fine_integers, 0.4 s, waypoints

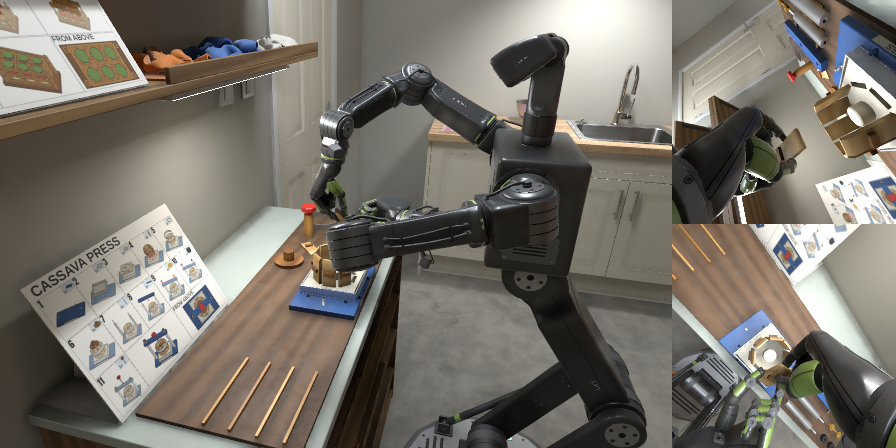R 450 5 233, -49 -14 -86, 83 22 -51, 0, tips 15 37 124, 16 56 125, 7 44 73, -10 41 65, -21 39 59. L 423 -2 203, 95 25 -17, -25 97 0, 17, tips 14 -24 124, 15 -68 125, 7 -45 62, -10 -43 56, -22 -42 51. Base. Camera 161 1078 699, 25 -88 -40, -96 -27 0
45030,522,23341,-16775,-21915,6004,0,1517,3696,12423,1609,5553,12547,667,4378,7287,-1001,4059,6496,-2114,3909,5884,42339,-235,20322,-2204,17286,1929,1731,1413,-2432,12425,1459,-6826,12505,690,-4500,6220,-1041,-4260,5583,-2192,-4154,5075,0,0,0

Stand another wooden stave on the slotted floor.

45056,510,23365,-16779,-21917,5995,0,1602,4944,11976,1796,4402,12091,668,4380,6858,-997,4054,6066,-2003,3913,5456,42319,-218,20366,-2185,17311,2045,1622,1409,-2320,12423,1475,-6927,12508,691,-4502,6212,-969,-4214,5627,-2075,-3978,5238,4,-8,-1
